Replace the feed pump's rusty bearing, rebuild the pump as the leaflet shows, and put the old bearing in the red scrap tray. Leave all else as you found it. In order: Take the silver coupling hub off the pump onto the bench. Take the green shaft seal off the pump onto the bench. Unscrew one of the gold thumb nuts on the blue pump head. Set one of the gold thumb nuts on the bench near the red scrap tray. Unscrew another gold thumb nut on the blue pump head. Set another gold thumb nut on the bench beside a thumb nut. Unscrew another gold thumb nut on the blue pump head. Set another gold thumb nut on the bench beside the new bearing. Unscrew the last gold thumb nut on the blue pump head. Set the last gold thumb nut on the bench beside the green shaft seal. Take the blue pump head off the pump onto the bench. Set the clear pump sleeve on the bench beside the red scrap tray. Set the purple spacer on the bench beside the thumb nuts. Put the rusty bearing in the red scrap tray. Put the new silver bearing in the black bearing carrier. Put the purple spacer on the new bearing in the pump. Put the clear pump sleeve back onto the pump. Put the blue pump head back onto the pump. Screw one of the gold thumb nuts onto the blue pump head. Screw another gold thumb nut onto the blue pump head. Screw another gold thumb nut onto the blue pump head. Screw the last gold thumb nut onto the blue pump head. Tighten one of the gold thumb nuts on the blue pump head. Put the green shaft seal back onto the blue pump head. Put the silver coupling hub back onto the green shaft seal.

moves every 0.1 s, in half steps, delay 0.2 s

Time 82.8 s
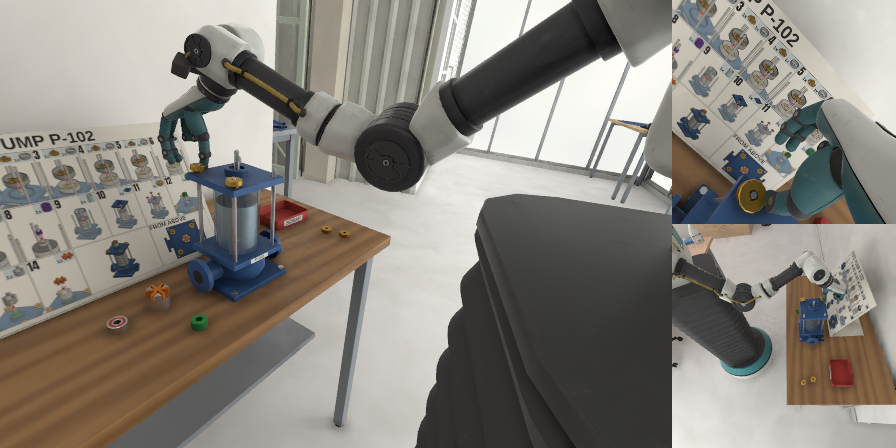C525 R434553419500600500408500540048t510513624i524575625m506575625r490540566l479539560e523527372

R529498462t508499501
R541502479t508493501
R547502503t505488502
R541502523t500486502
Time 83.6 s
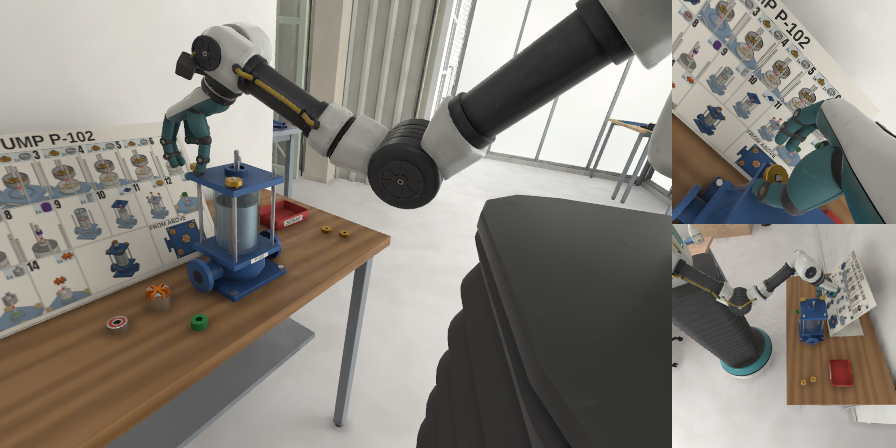C525 R440552414500600500408500540048t524513625i524575625m506575625r490540566l479539560e529531371

R461494491t495508500
R470496470t498508500
R487494459t502507500
R508496455t507505500
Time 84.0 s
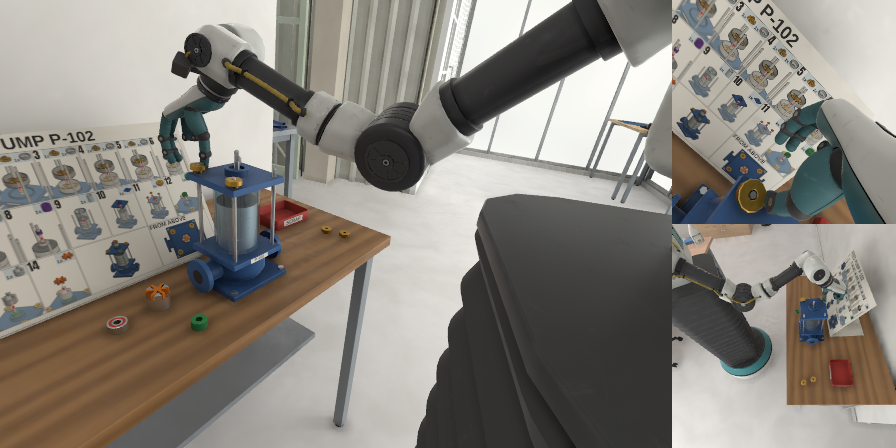C525 R434553419500600499408500540048t511513624i524575625m506575625r490540566l479539560e523527372

R529496462t509500501
R542498480t508494501
R547502503t505489502
R539502525t500486502
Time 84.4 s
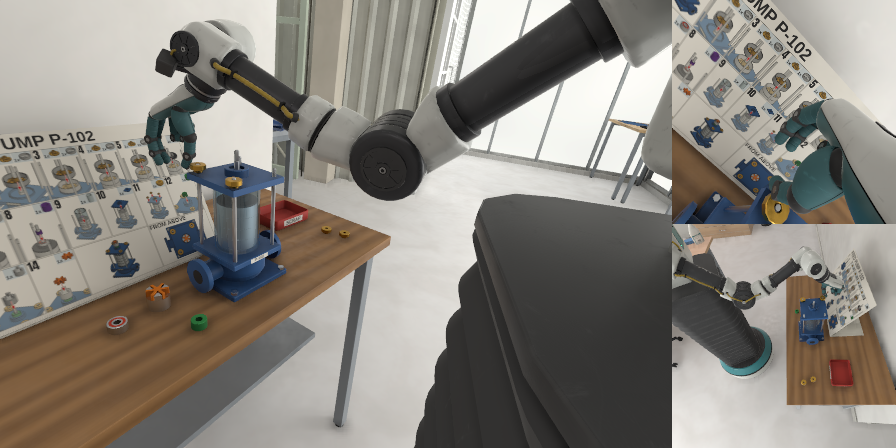C525 R433552412499600500408499540032t513528623i524575625m506575625r490540566l479539560e523529367

R524502540t495487501
R503500547t491491500
R481498539t490500500
R466496516t491507500
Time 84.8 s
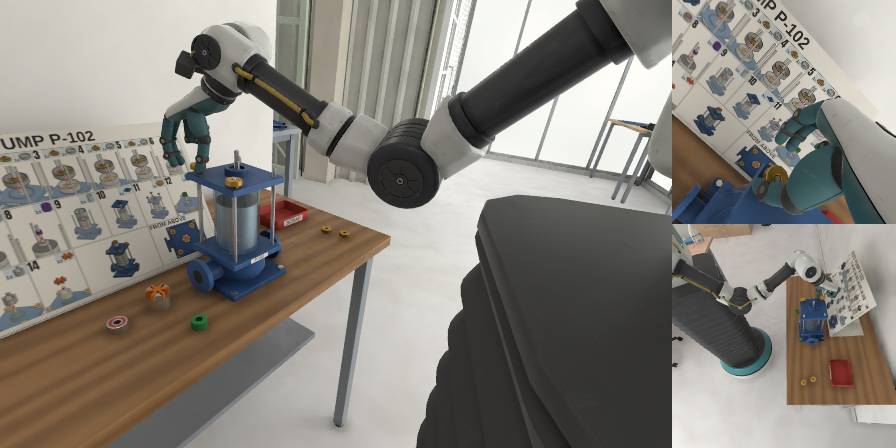C525 R440552414499600499408500540048t525513625i524575625m506575625r490540566l479539560e529531371

R461496491t495509499
R470496470t498508499
R487494459t501506500
R508496455t505503501
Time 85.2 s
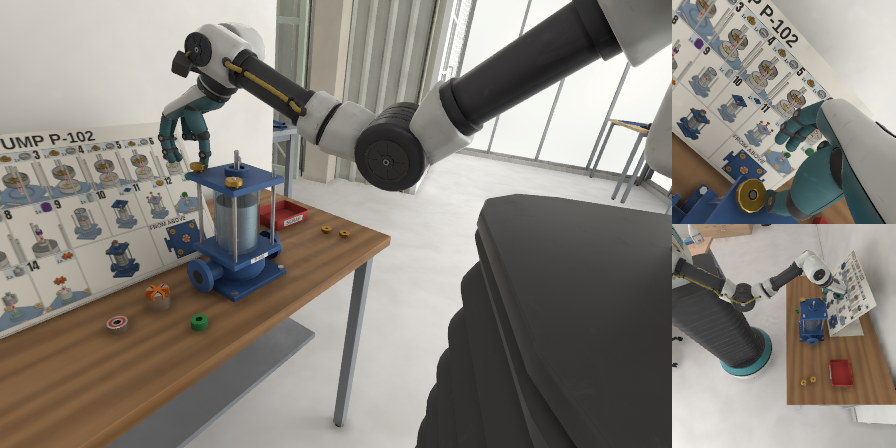C525 R434553419500600499408500540047t511514624i524575625m506575625r490540566l479539560e523526372

R530500463t506499501
R542502480t507494501
R547502503t504489502
R548502514t500485502
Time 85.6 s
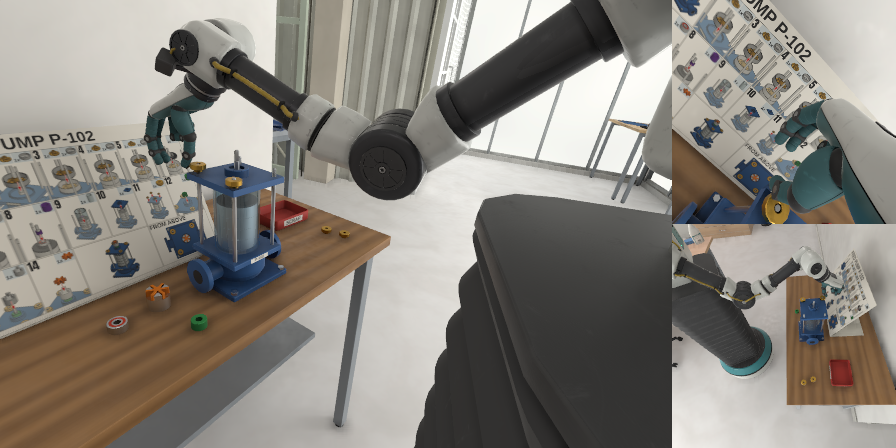C525 R433552412499600500408499540032t512529623i524575625m506575625r490540566l479539560e523529368

R546502510t495485502
R536500501t490489500
Rt494498500
Rt498503499
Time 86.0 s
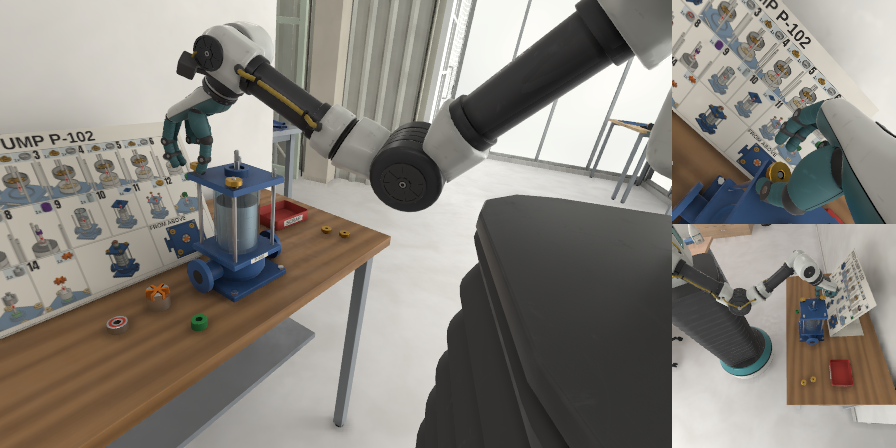C525 R441552412499600500408499540044t520517625i524575625m506575625r490540566l479539560e531533370

Rt500505500
Rt501504500
hold
R493496505
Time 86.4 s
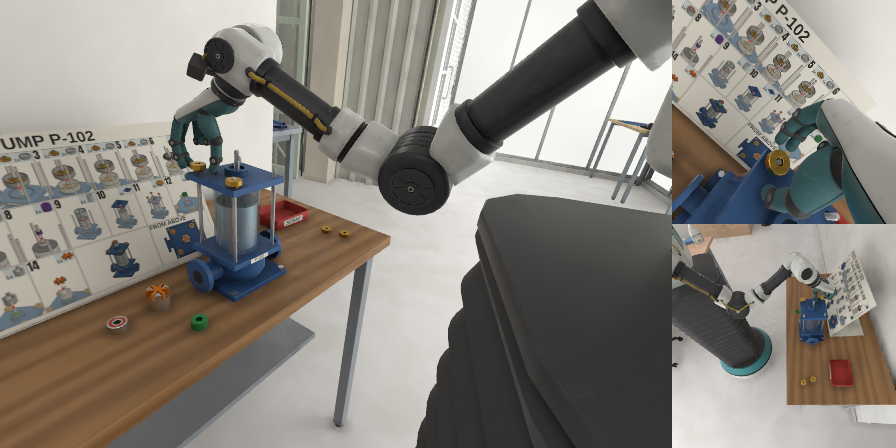C525 R443552412500600500408500540044t514516624i524575625m506575625r490540566l479539560e532534371

R481496510
R482494522
R487496531
R482496532
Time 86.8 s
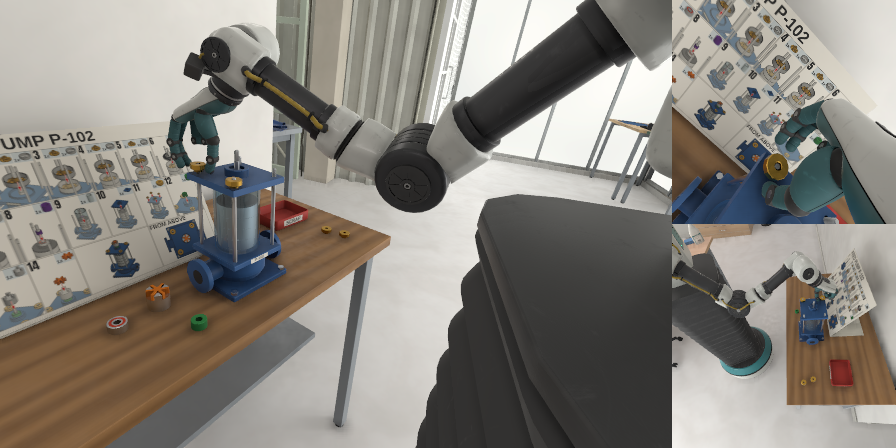C525 R441552413500600500408500540042t515518624i524575625m506575625r490540566l479539560e530533371

R468494523t499507499
R462494502t500508499
R463494482t502508499
R478496464t503505500
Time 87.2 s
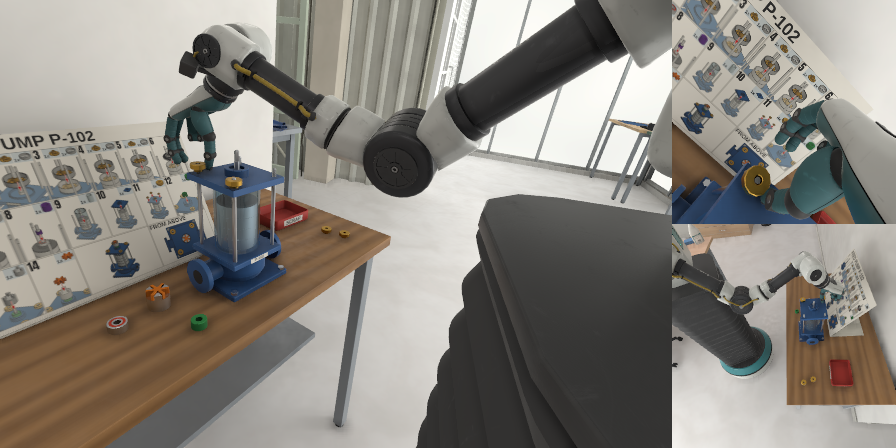C525 R439552419500600500408500540047t514513625i524575625m506575625r490540566l479539560e526528373

R496496455
R519496458t503499501
R536498472t502496501
R542498496t501493501
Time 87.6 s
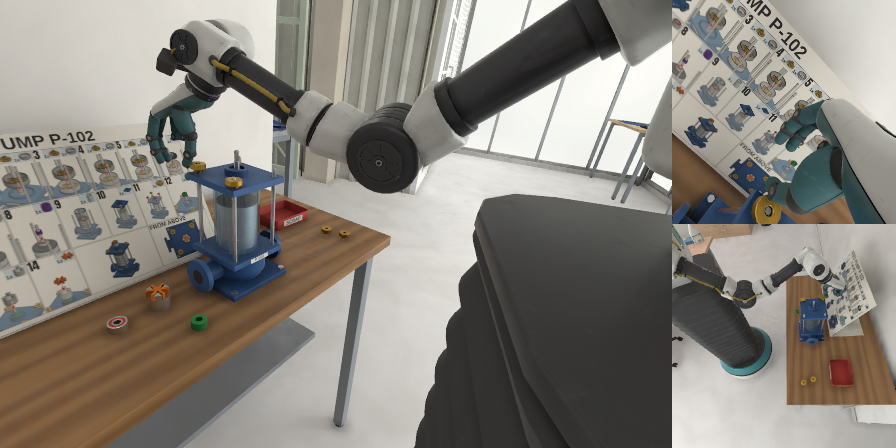C525 R432552414500600500408500540036t514525623i524575625m506575625r490540566l479539560e522527368

R541500516t498490501
R528498536t495489501
R510498544t492493500
R485494540t491499500
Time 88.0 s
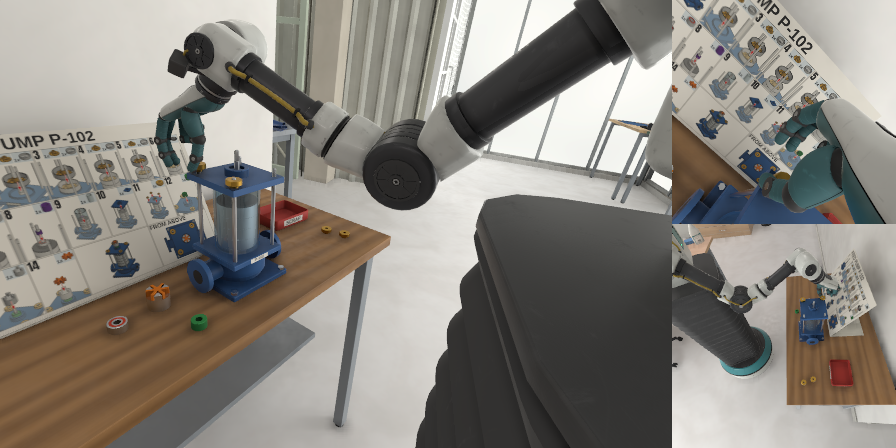C525 R438552412499600500408499540038t522522624i524575625m506575625r490540566l479539560e528532369

R468494526t493505499
R460496501t497505500
R464496481t499505500
R481494464t502503500
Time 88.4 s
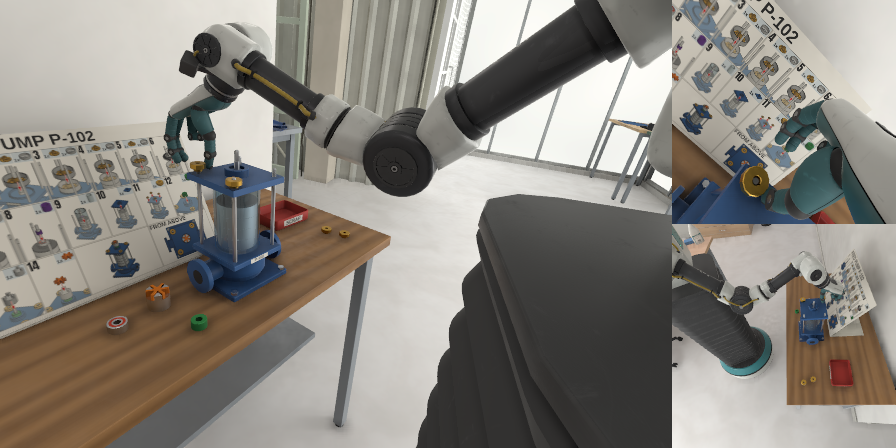C525 R437552419500600499408500540047t513514624i524575625m506575625r490540566l479539560e526528373

R498494455t506501500
R519496458t508498500
R535500470t508494501
R545500493t505490502
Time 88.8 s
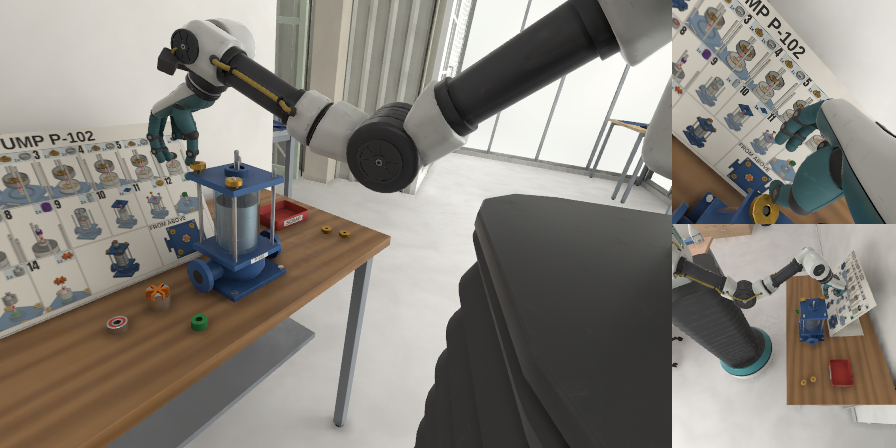C525 R432551415499600500408499540036t510524623i524575625m506575625r490540566l479539560e522527369

R545500514t500488502
R529498534t497491501
R510500542t494497500
R484498536t495501500
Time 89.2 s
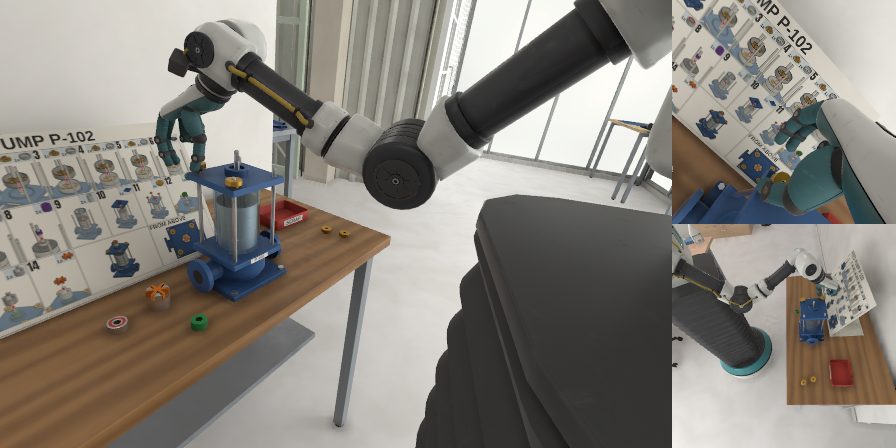C525 R439551412499600500408499540044t521517625i524575625m506575625r490540566l479539560e528532369

R468498520t497504500
R463496498t498504500
R465494479t500505500
R481494464t502504500
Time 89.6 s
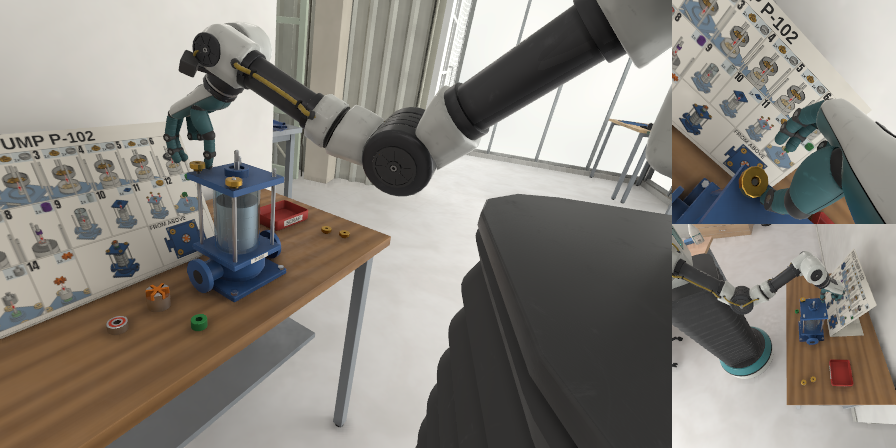C525 R437552420500600500408500540047t514513625i524575625m506575625r490540566l479539560e526528373

R497496456t504502500
R520498460t504498500
R537498474
R545498496t500494500
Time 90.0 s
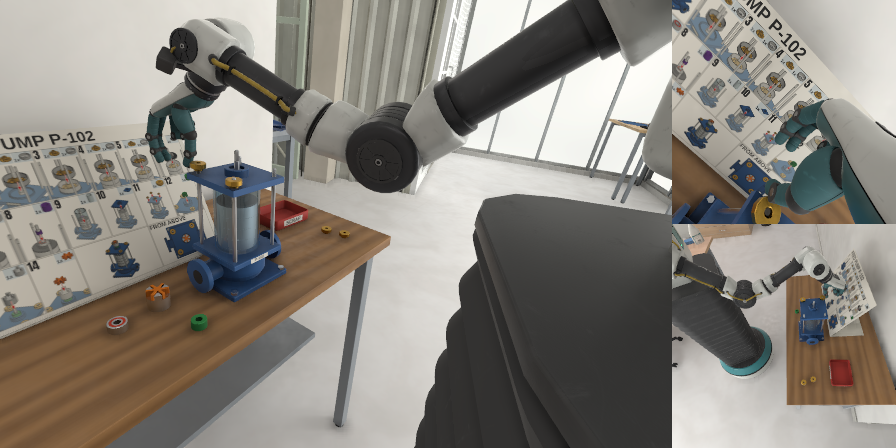C525 R432551414500600500408500540038t514522624i524575625m506575625r490540566l479539560e521527369

R543498514t498495500
R538498513t495497500
R533498501
R520498491t497502500
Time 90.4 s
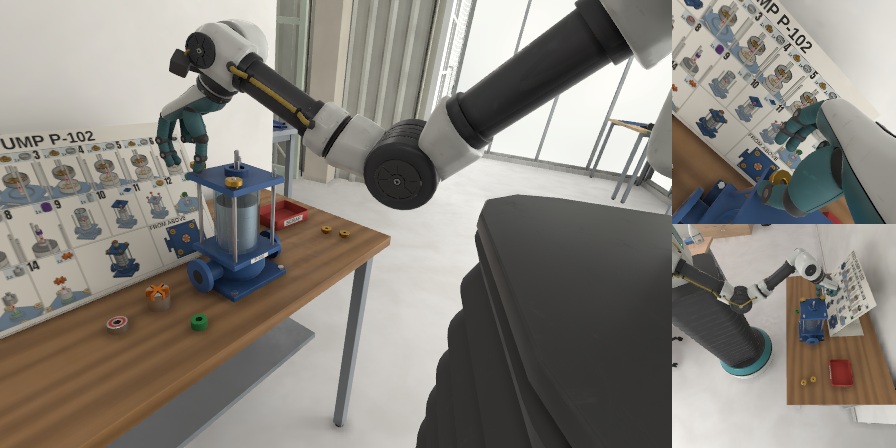C525 R439552412500600500408500540045t519516624i524575625m506575625r490540566l479539560e528532369

Rt500502500
R502494494
hold
hold
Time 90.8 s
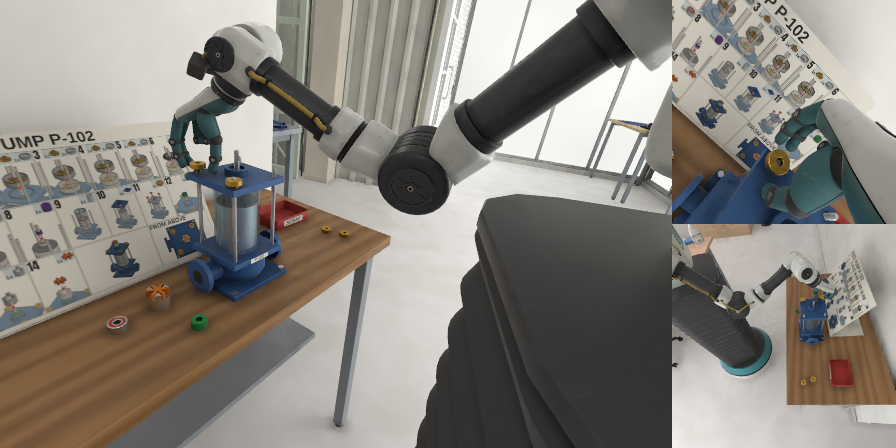C525 R443552412500600500408500540043t514517624i524575625m506575625r490540566l479539560e532534371

R503496500t500510500i500490500m500490500
R503496500500498500500t500512500i500488500m500489500
R501496498500500500500t500511500i500488500m500489500
Rt500509500i500495500m500495500
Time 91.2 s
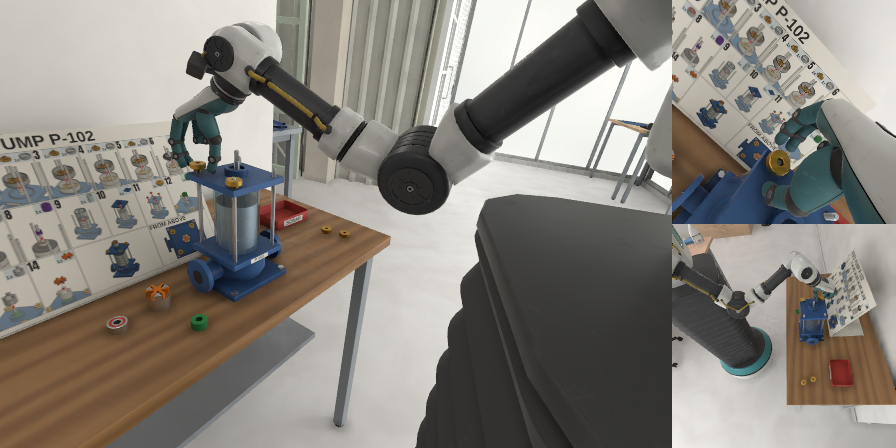C525 R443552412500600500408500540042t515518624i524575625m506575625r490540566l479539560e532534371

Rt500498500i500500499m500495501
Rt501505498i499496499m500499499
Rt502511497i499493498m500497498r500500497l500500498
R503498497500492500500t501512497
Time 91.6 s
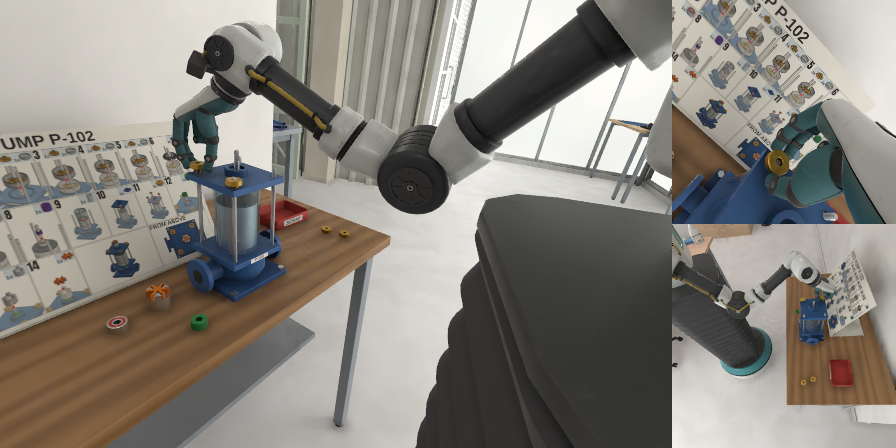C525 R443552412500600500408500540023t514527625i524565626m506564626r490540566l479539560e532534371

R503498497500456500500m500496498r500500497l501500497
R503496497500416500500r500500497
R501496498500394500500t502511497i499493498l501501497
R501494498499394502500t503513497i499491498m499495498r499500497
